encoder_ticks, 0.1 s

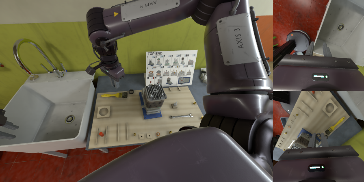R joints 126 25 -119 102 -71 29 51, 479 -103 1102, 0 1 -100, 92 38 0, 17. L joints 132 57 -138 100 -75 19 29, 477 363 1052, 0 0 -100, 99 -13 0, 30. Torso joints 792. Base. Head -28 52. Camera 123 -33 1496, 54 -29 -79, -47 -88 0
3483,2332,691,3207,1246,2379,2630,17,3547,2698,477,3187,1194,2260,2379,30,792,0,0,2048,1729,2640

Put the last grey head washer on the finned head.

3484,2335,690,3209,1246,2378,2629,0,3547,2697,478,3189,1193,2260,2381,30,792,-2,1,2025,1729,2640
